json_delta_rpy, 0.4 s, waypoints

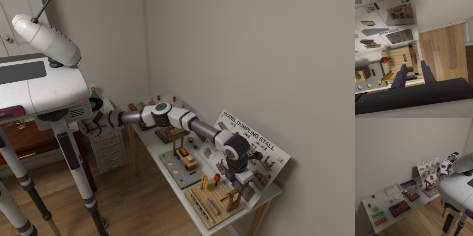R 638 -580 195, 24 -1 -97, -4 -100 0, 36. Base. Camera 156 -895 862, 44 70 -56, 85 -53 1

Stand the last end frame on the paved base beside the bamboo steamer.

{"arm": {"position": {"x": 12.7, "y": -0.1, "z": -47.4}, "rotation": {"roll": -0.4, "pitch": -0.4, "yaw": 0.0}}, "base": {"forward": 0.1, "left": 0.0, "turn_left": 0.0}}
